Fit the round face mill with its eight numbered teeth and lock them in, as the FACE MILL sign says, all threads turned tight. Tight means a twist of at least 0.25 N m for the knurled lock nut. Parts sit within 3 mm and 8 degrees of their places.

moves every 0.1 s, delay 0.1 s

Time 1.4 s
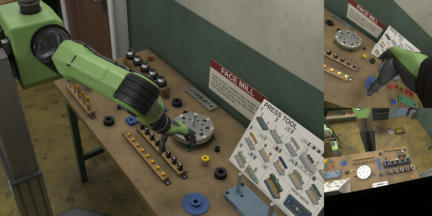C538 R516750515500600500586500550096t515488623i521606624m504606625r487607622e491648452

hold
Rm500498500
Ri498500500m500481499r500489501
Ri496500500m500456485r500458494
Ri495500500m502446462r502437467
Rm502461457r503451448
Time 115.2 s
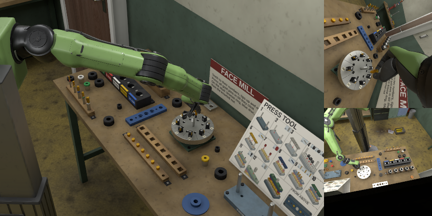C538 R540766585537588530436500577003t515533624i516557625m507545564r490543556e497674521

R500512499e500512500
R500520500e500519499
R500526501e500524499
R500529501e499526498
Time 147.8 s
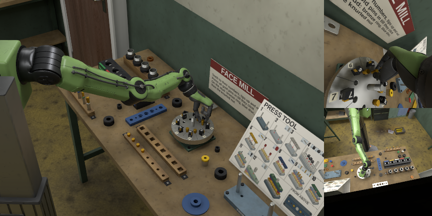C538 R549791598499594465600500499002t516534624i516557625m507545563r490543556e478724561

R499507499501498500500t503528488
R499508499i505472486
R499507499m500500499
R499505500500499500500
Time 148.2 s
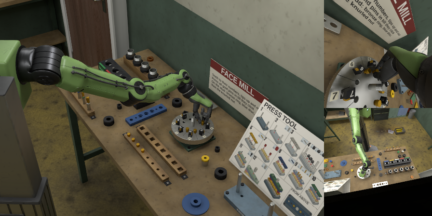C538 R549793598500594466600500501001t516535623i516557625m507545563r490543556e477725560

hold
hold
R499502500t503521492i503478490
R500501500t501507498i501492498
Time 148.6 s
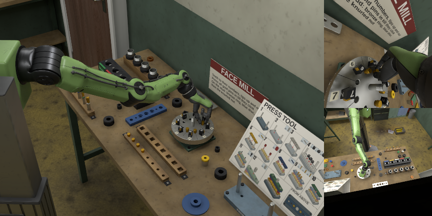C538 R549793598501594466600500502001t515535623i517557625m507545562r490543556e477725560

R500500500500501500500t500499500i500501500
Rt500498500i500502500
Rt500497500i500503500
hold
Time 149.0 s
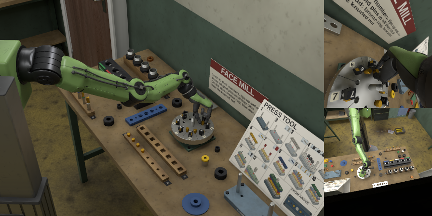C538 R550793598501594466600500501004t515533624i517560625m507545562r490543556e477725560

R500494500499501500500i500501500
R499486500498502500500i499502500m500500502r500498504
R498476500497504499500i499502500m500498507r500497506
R495471498496505498500t500497501i499504500m500499508r500498507
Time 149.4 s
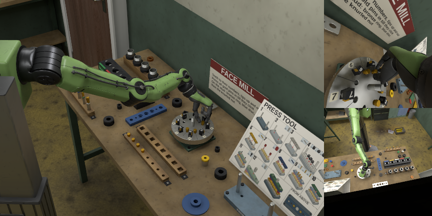C538 R549790598500594465600500499007t515531624i517562625m507545563r490542557e478725560

R488471496497504494500i499503500m500501505r500499505
R479475494499501489500m500500502r500500504
R471483491501497486500m500500502
R465491487502493487500
